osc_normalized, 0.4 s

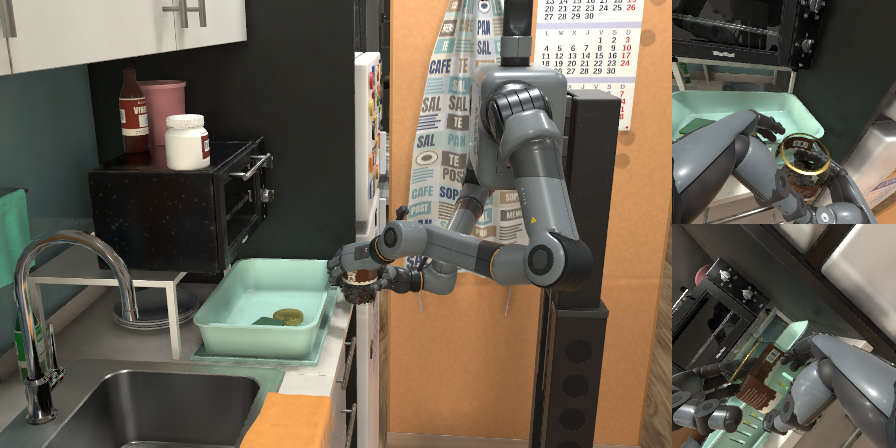R 388 7 73, 61 80 0, 80 -61 0, 74, tips 15 3 124, 28 92 125, 6 94 125, -17 94 121. L 386 36 120, 1 -70 -71, -100 -1 -1, 96, tips 17 14 122, 29 -106 123, 6 -107 125, -18 -107 121. Camera 252 1530 689, 12 -95 -29, -99 -12 -2

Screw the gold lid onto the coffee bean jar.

[0.000, 0.000, 0.000, 0.000, 0.000, 0.000, -0.24, 0.000, 0.000, 0.000, 0.000, 0.000, 0.000, 0.000, 0.000, 0.000, 0.000, 0.000, 0.000, 0.173, 0.236, 0.069, 0.124, -0.058, -0.185, -0.96, -0.006, -0.031, 0.012, 0.001, 0.031, 0.014, 0.000, 0.030, 0.000, 0.002, 0.032, 0.000]
